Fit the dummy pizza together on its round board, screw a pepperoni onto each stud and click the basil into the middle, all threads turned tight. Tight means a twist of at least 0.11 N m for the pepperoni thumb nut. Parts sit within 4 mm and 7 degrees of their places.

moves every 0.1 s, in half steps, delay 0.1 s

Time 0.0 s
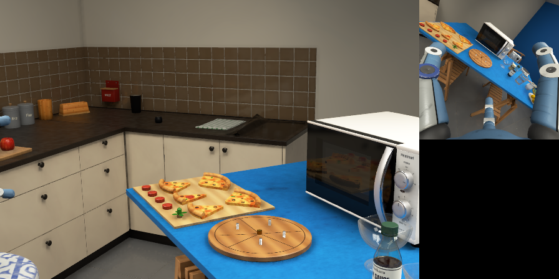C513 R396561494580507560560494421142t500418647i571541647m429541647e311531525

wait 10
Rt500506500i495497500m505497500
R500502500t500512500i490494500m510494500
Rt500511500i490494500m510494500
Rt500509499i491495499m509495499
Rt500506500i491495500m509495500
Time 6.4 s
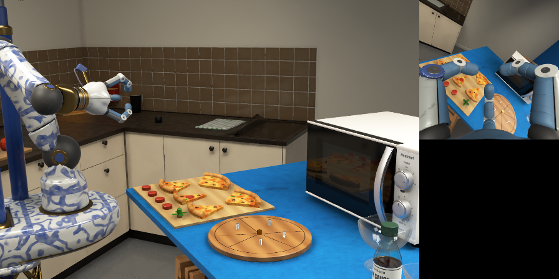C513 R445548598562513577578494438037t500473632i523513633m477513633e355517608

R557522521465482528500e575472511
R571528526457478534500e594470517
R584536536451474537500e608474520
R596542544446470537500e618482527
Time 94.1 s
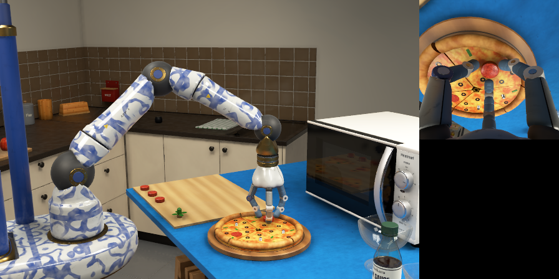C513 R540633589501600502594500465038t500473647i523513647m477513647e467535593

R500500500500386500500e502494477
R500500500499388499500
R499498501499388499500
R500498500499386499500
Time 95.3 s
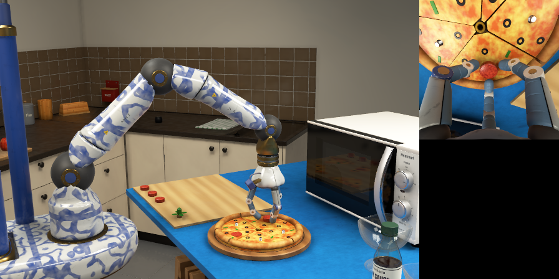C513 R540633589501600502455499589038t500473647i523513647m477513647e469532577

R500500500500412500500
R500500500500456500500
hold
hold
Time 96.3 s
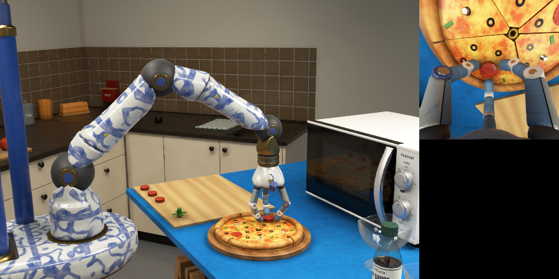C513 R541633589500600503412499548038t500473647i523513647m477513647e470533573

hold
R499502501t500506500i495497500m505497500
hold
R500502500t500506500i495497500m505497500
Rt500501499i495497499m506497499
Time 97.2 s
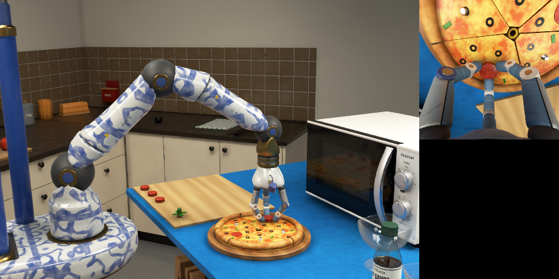C513 R541633589501600503415499552027t500478647i518510647m482510647e470533573

R500500500500608500500i486492493m514491492
R500500500501612501500t500512495
R500498500501614501500
R499498501500614500500
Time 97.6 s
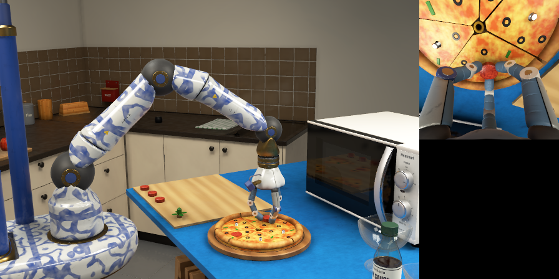C513 R541634589501600503487497599026t500478647i518510646m482511646e469533580

R497498500500614500500
R497498500501614501500
R499498499501612501500
R497498500501612501500e495506534
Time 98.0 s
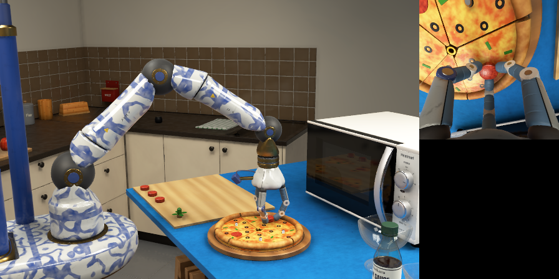C513 R541634589501600503557497582026t500479647i517511646m482511647e468533584

R497498500501614501500
R499498501500614500500
R500498500500612500500
R499498501501612501500
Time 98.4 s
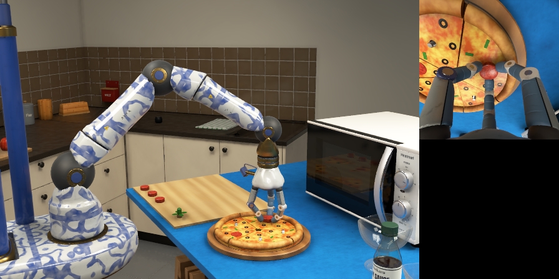C513 R541634589501600502600499503026t500479647i517511646m482511647e467535592

R499498501501614501500
R499498501500614500500
R499498501500612500500
R499498501503612500500
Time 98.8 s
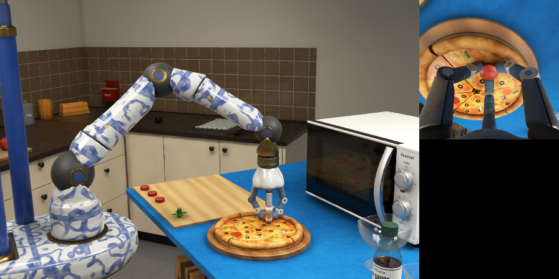C513 R540635589500600502569501428026t500479647i517511646m482511647e467537598

R499496501503614500500e497514533
R499496501500614500500
R499498501500612500500i487491493m514489492
R500498500501612501500
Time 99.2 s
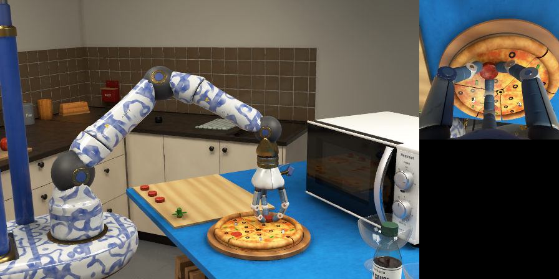C513 R540635589501600502493502400026t500479647i518511646m482511647e467540605

R500496500501612501500
R500496500501606501500
R500496500500568500500
R500496500
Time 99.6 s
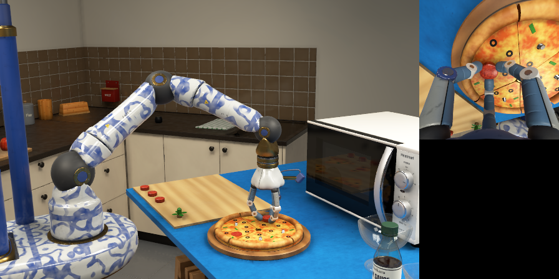C513 R540635589501600503433502426026t500479647i518511646m482510647e467543608

hold
R500496500500500500500
hold
Rt500509496i490494495m511492494
Rt500503499i497498499m504497499
R500494500t500499500i501500500m499500500
Rt500499500i501500500m499501500
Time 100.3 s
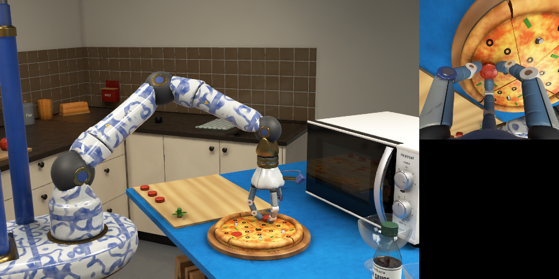C513 R540635589501600502429502429028t500478647i518511647m481511647e467544609

R500496500500492500500t500498499i501501499m499501499
R500500500500454500500i502501499m499501499
R499502501499412499500t500496500i504502500m497502500
R497502500499392499500e499484480
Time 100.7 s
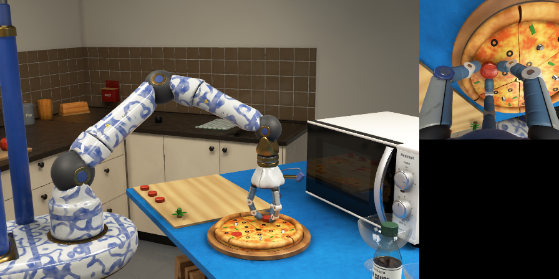C513 R541634589501600502447502415032t500476646i520512646m480512646e467543608

R497500500499388499500t500498500
R500502500500386500500
R500500500500386500500m499500500
R500500500499386499500
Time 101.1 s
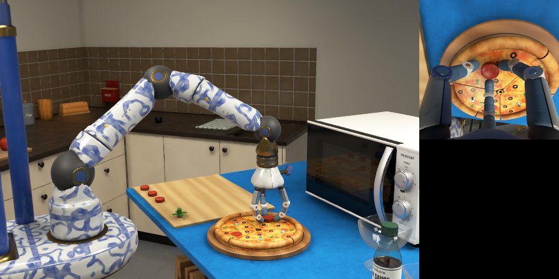C513 R540635589501600502527502404038t500473646i523513647m477514647e467539603

R500498500499388499500
R500500500500388500500
R500500500500388500500e502490474
R500500500499386499500
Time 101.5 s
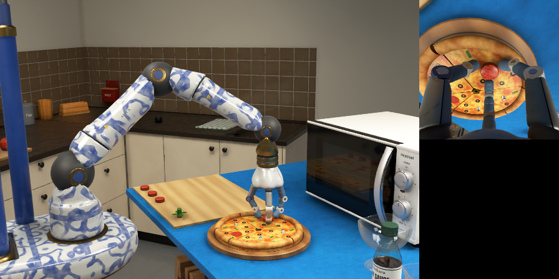C513 R540634589501600503594500465038t500473646i523513647m477513647e467536595

R500498500499386499500
R499498499500388500500
R500500500500388500500
R500500500499386499500
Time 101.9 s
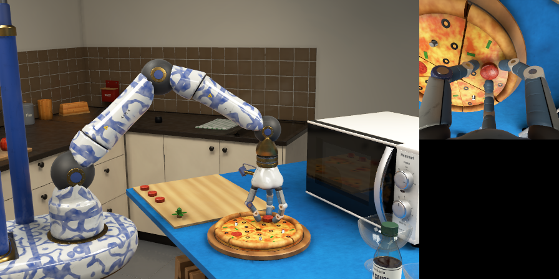C513 R540634590501600503589498545038t500473646i523513647m477513647e467534589

R500500500499386499500
R500500500499388499500
R500500500500388500500e504498479
R499500501499388501500
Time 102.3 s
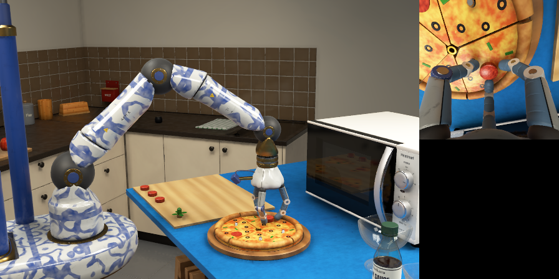C513 R540634590501600503526497596038t500473646i523513647m477513647e468533583

R500500500497386500500
R500500500499386499500
R500498500500388500500
R500500500500388500500
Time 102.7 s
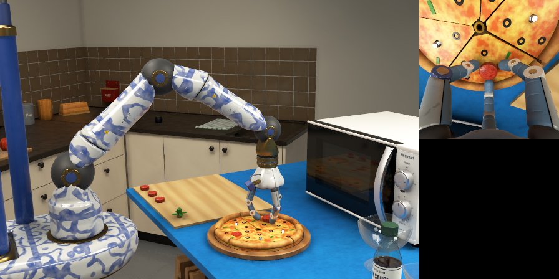C513 R540634590501600502446498584038t500473646i523513647m477513647e469533577

R500500500500394500500
R500500500500434500500
R500500500500476500500
hold
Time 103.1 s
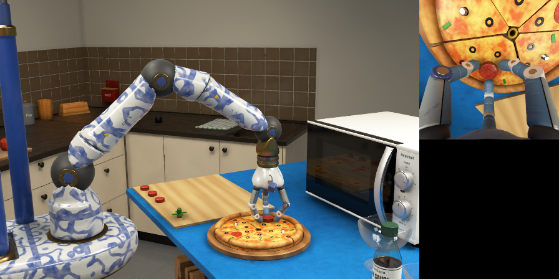C513 R540634590500600502412499547038t500473646i523513647m477513647e470533574

hold
Rt500502500i498499500m503499500
R500500500t500505500i496497500m505498500
Rm505497500
Rt500505500i496497500m505497500
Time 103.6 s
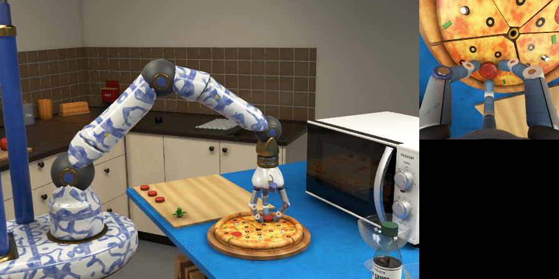C513 R540634590500600502412499548034t500475646i522512647m479512647e470533574

R500498500t500499500i495498500m505497500
R500498500500506500500t500502499i497499499m503498499
R500500500500542500500t500507497i492496496m508495496
R500500500500582500500t500511495i488493493m513492492
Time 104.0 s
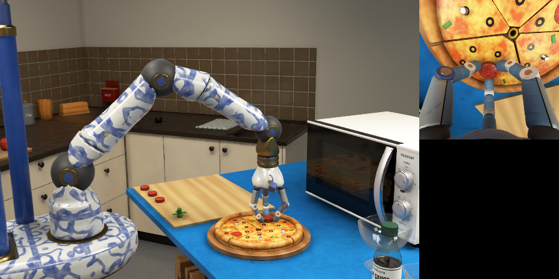C513 R540634590500600502413499549029t500476647i519511647m482511648e470533574

R500498500500602500500t500511496i486492493m514492492
R500498500500606500500t500511496
R499498499500606500500i487493494m513492493
R499498499501606501500m513491493e494500530
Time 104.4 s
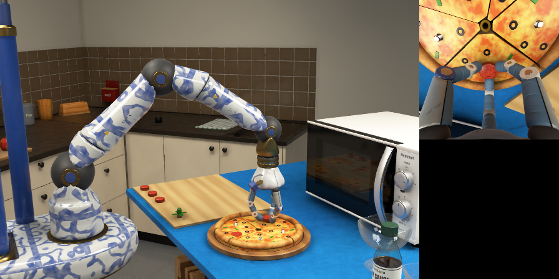C513 R540634590501600502472498596026t500478646i518510646m483511647e469533580

R499498499501606501500
R499498499500606500500
R497498500500606500500
R497498500501606501500
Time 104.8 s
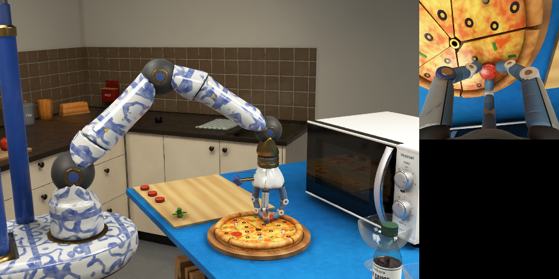C513 R541634590501600502539498592026t500479646i518510646m482511647e468533584

R497498500501604501500
R499498501500604500500
R499496501500606500500
R499496501503606500500
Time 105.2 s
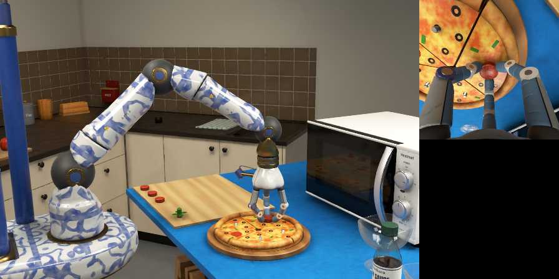C513 R540634589501600502595499530026t500479646i518510646m482511647e468534591

R500498500503606500500e495508531
R500498500501606501500
R499496501500604500500
R499496501500604500500
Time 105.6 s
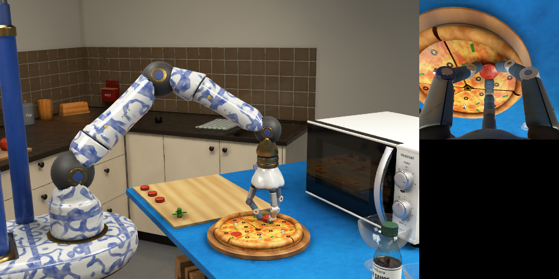C513 R540635589500600503593501463026t500478646i518510646m482511647e467536596

R499496501501606501500
R500496500501606501500
R500496500500606500500
R500496500500604500500
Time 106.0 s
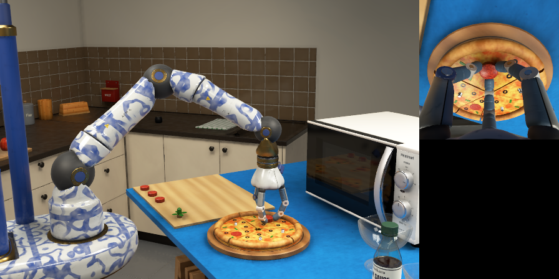C513 R540635589500600503540502408026t500478646i518510647m482511647e467538601

R500496500500594500500
R500496500500584500500
R499496501500572500500e498514523
R499496501501562501500i486494493m513490493
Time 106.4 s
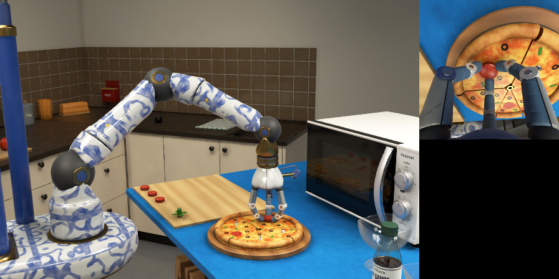C513 R540635589501600502465502406026t500478646i519509647m483511647e467542607

R500496500500550500500
R499496499500540500500i483497493m510489494
R499496499500522500500
R500496500500508500500
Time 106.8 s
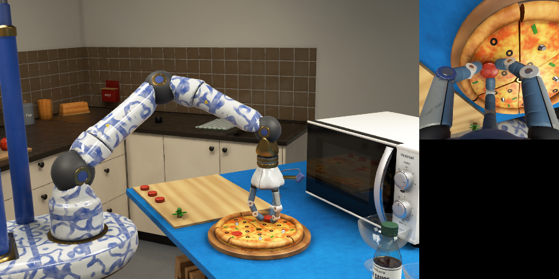C513 R540635589501600502436502423026t500478646i522507647m486511646e467543609

Ri480499492m507488494
hold
hold
R497496500
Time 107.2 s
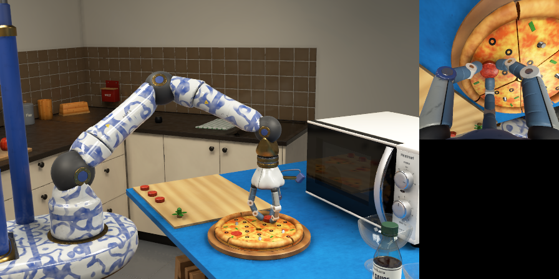C513 R541635589501600502435502424026t500479646i521509647m484510646e467544609

Rt500505498i490498496m504494497
Rt500501500i500499500m501500500
R497494500t500499500i501500500m499501500
R499494499t500498500i501501500m499501500
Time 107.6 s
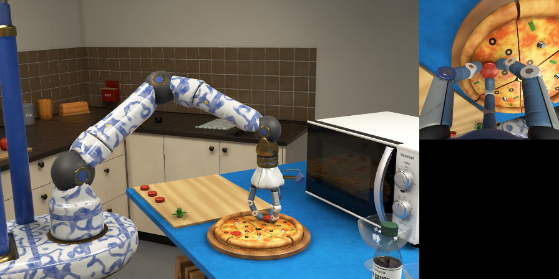C513 R540635589501600502435502424028t500478647i523508647m484511647e466543609

R500488500i501502500m498501500
R500480500t500498500m497501500
R494464503501488499500t500497500i502502500m495502500
R486444506501464496500i500503499m495502500
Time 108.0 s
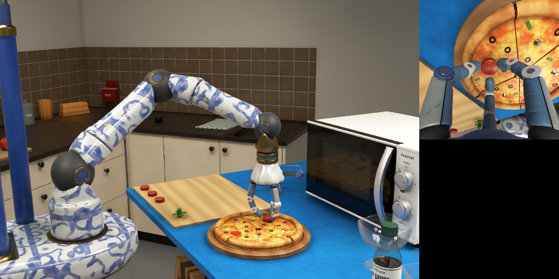C513 R540630590501600503438503422034t500475647i524511647m481512646e465541609

R465440519503438489500
R435456540504418479500
R411472559502408472500m499500500
R398480566498406470500
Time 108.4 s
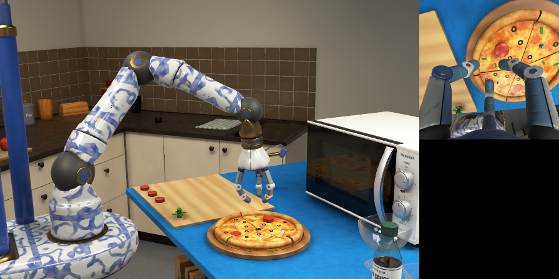C513 R528620598514599508489510401038t500473647i524513646m477514647e446524603

R398486566492406470500
R400492568487404473500
R398494569481404479500
R398498569477406484500
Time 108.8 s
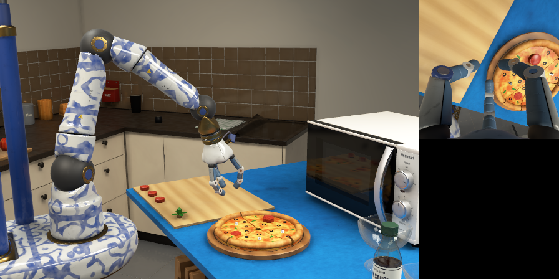C513 R509618610526596513550499413038t500473647i524513646m477514647e428513591

R400500570476406488500
R401502569472406492500
R401506569472406498500
R403508570470404505500
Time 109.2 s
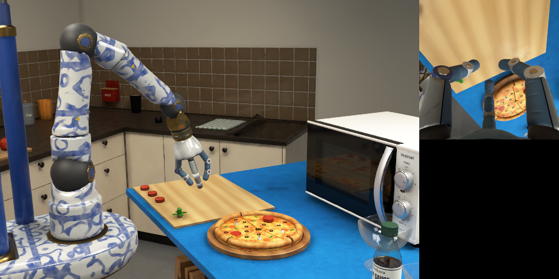C513 R485618627525596513595479477038t500473647i524513646m477514647e418509579

R403512570471404513500
R404514572472406521500
R414524564478406523500
R428540553482404522500e502518574
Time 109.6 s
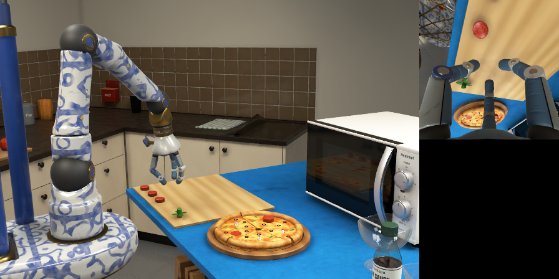C513 R464621641508600505587491548038t500473647i524513646m477514647e417511588

R453546535491414516500e504518565
R478540518497434509500
R494528503500460503500
hold
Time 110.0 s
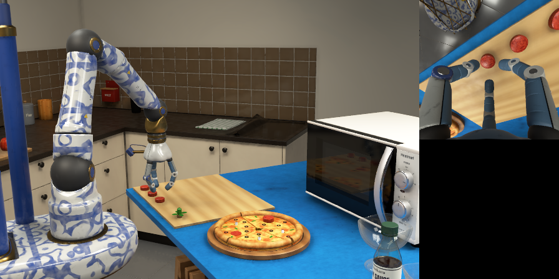C513 R457630646499600502554499584038t500473647i524513646m477514647e418514598

hold
R501500501500500500500
hold
hold
